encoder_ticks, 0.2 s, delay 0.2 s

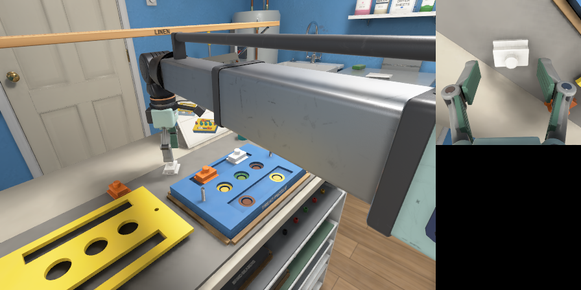R joints 11 90 193 183 0 -90 -54, 869 -165 71, 0 0 -100, -68 73 0, 67. Torso joints 668. Camera 355 143 387, 64 -61 -46, -71 -71 -4
2177,3072,193,183,2046,1022,1429,67,668

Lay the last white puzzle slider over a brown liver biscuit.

2172,3056,194,184,2046,1038,1429,67,668
